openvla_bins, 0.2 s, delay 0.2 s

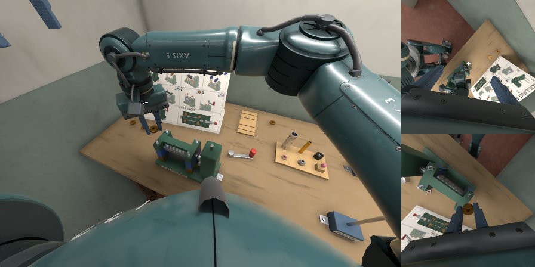R -143 -17 406, 0 67 75, -89 34 -31, 25. L -278 -170 213, 0 67 74, -11 -74 67, 110. Base. Head 4 48. Camera 473, 0 -67 -74

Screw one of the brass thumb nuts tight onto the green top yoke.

128 128 128 128 128 128 30 128 128 128 128 128 128 255 128 128 128 128 128
